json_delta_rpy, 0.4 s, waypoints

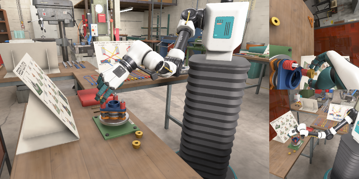R 636 -393 128, 3 -61 -79, 100 5 1, 25, tips 12 25 124, 26 65 125, 7 67 125, -10 43 56, -22 42 51. Base. Camera 1155 -40 373, -87 -37 -33, -40 92 1

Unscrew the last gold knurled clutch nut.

{"arm": {"position": {"x": -0.7, "y": 0.4, "z": -1.3}, "rotation": {"roll": 0.1, "pitch": 0.2, "yaw": 0.0}, "grip": 0.42, "thumb": {"thumb_x": 1.8, "thumb_y": -6.3, "thumb_z": 0.0}, "index": {"index_x": -1.9, "index_y": 9.5, "index_z": 0.0}, "middle": {"middle_x": 0.0, "middle_y": 8.1, "middle_z": 0.3}, "ring": {"ring_x": 0.1, "ring_y": -2.2, "ring_z": 6.6}, "little": {"little_x": 0.1, "little_y": -2.8, "little_z": 6.4}}, "base": {"forward": 0.0, "left": -0.3, "turn_left": 0.0}}
